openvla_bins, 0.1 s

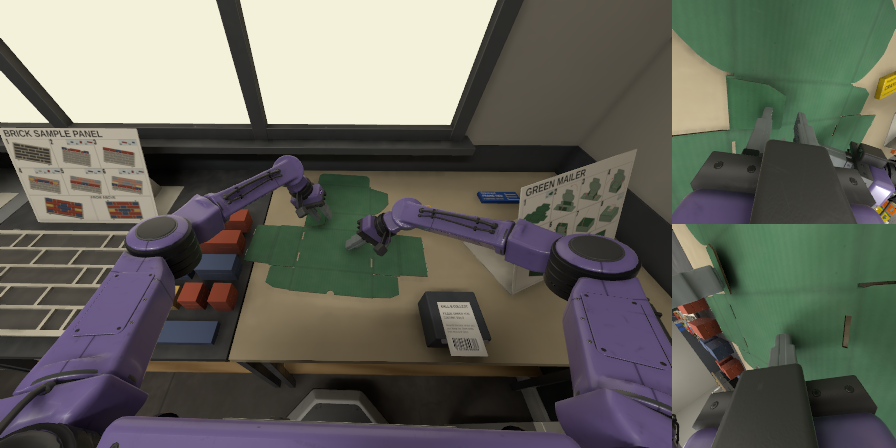R 44 64 747, -67 42 61, 73 49 47, 0. L -42 -27 796, 43 54 72, 90 -17 -40, 33. Base. Head 2 50. Camera 1427, 0 -65 -76

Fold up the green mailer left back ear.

128 128 128 128 128 128 0 127 127 127 128 128 128 90 128 128 128 128 128
